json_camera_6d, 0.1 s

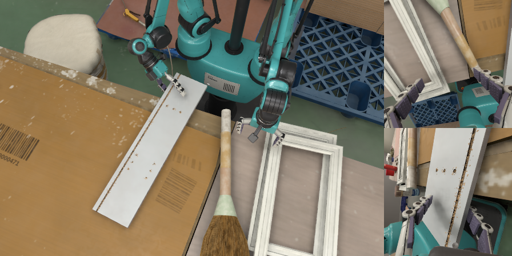R -66 -145 1521, 59 69 42, -61 4 79, 78. L 228 34 1249, -2 43 90, -92 -35 14, 116. Camera 1320, 2 -43 -90
{"right": {"position": [-0.066, -0.145, 1.521], "rotation": [-0.529, 0.720, -0.449, -0.613, 0.043, 0.789], "gripper": 0.078}, "left": {"position": [0.228, 0.034, 1.249], "rotation": [-0.380, 0.833, -0.402, -0.925, -0.352, 0.145], "gripper": 0.116}}

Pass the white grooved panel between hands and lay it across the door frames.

{"right": {"position": [-0.063, -0.141, 1.524], "rotation": [-0.529, 0.720, -0.449, -0.613, 0.042, 0.789], "gripper": 0.078}, "left": {"position": [0.228, 0.034, 1.249], "rotation": [-0.380, 0.833, -0.402, -0.925, -0.352, 0.145], "gripper": 0.116}}
